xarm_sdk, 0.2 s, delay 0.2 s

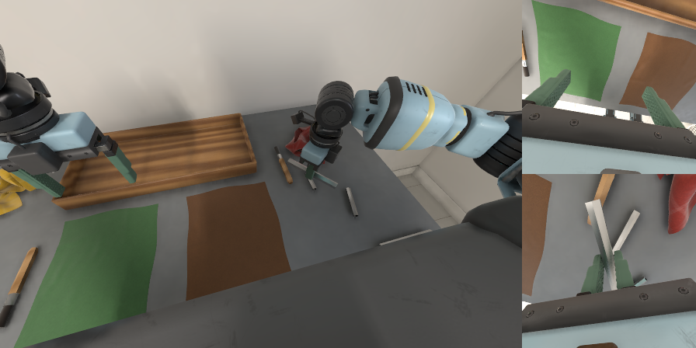R 459 -242 74, 1 1 -100, 62 -78 0, 17. L 431 217 220, 0 0 -100, 0 -100 0, 110. Base. Head -14 52. Camera 159 -19 500, 60 -15 -78, -25 -97 0
right.set_servo_cartesian([459.0, -242.1, 73.8, -180.0, -0.6, 38.4])
right.set_gripper_position(134)
left.set_servo_cartesian([431.0, 216.6, 219.8, 180.0, 0.0, 0.0])
left.set_gripper_position(850)
base.move(0.0, 0.0, 0.0)
head.move(-14.3, 51.6)

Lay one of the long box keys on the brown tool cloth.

right.set_servo_cartesian([444.3, -172.9, 74.5, -179.8, -0.3, 53.0])
right.set_gripper_position(107)
base.move(-0.3, 0.0, 0.0)
